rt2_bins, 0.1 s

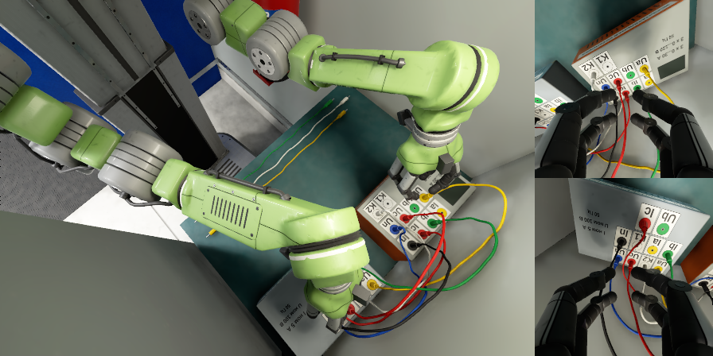R 662 -90 233, 39 -13 -91, -11 98 -18, 19, tips 19 -18 146, 18 17 146, -18 18 146, -18 -18 146. L 661 190 233, 39 -6 -92, 53 83 18, 20, tips 18 18 147, 18 -18 147, -18 -17 147, -18 17 147. Base. Camera 542 -99 746, -24 19 -95, 76 65 -6

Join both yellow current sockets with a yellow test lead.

0 113 126 128 122 134 139 208 128 126 128 128 129 128 128 129 128 128 127 128 119 134 128 135 131 119 208 128 129 128 128 127 128 128 128 128 128 128 128 128 128 128
